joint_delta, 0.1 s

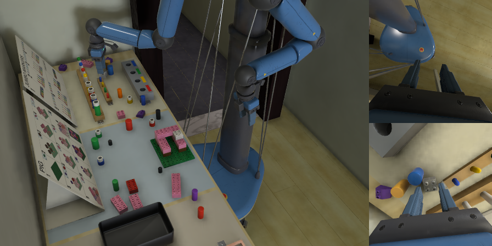R joints 50 6 94 0 -101 -8, 333 -515 45, 0 0 -100, 66 75 0, 38. L joints -6 -56 141 0 -97 1, 73 216 88, -19 2 -98, 9 100 0, 46. Torso joints 701. Base. Camera 958 942 1056, -46 -59 -67, -79 61 0

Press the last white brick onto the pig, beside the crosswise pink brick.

R500495476501535500462 L502500500500501498500 B500500500
